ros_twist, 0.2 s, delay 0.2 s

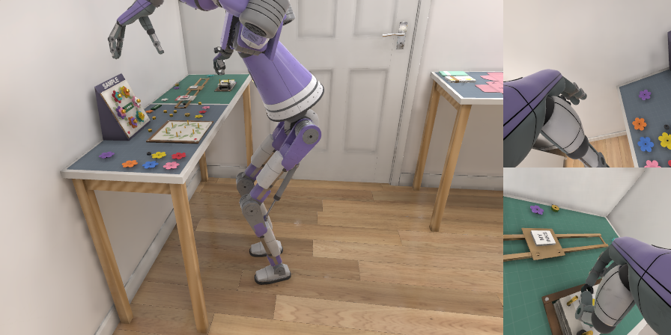R 151 -561 883, 3 -4 -100, 43 -90 5, 3, tips 18 33 106, 18 59 108, 6 45 63, -10 42 56. L 399 325 1179, 0 0 -100, -100 0 0, 96, tips 15 12 123, 21 -106 124, 4 -106 125, -13 -107 122. Base. Camera 214 1371 1346, -9 -87 -48, -99 13 -5

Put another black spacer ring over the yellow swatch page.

right_twist: {linear: {x: 0.000, y: 0.000, z: -0.002}, angular: {x: 0.00, y: 0.00, z: 0.00}}
right_gripper: {position: 0.000}
right_thumb: {thumb_x: 0.000, thumb_y: 0.000, thumb_z: 0.000}
right_index: {index_x: 0.000, index_y: 0.000, index_z: 0.000}
right_middle: {middle_x: 0.000, middle_y: 0.000, middle_z: 0.000}
right_ring: {ring_x: 0.000, ring_y: 0.000, ring_z: 0.000}
left_twist: {linear: {x: 0.000, y: 0.000, z: 0.000}, angular: {x: 0.00, y: 0.00, z: 0.00}}
left_gripper: {position: 0.096}
left_thumb: {thumb_x: 0.000, thumb_y: 0.000, thumb_z: 0.000}
left_index: {index_x: 0.000, index_y: 0.000, index_z: 0.000}
left_middle: {middle_x: 0.000, middle_y: 0.000, middle_z: 0.000}
left_ring: {ring_x: 0.000, ring_y: 0.000, ring_z: 0.000}
cmd_vel: {linear: {x: 0.000, y: 0.000}, angular: {z: 0.00}}
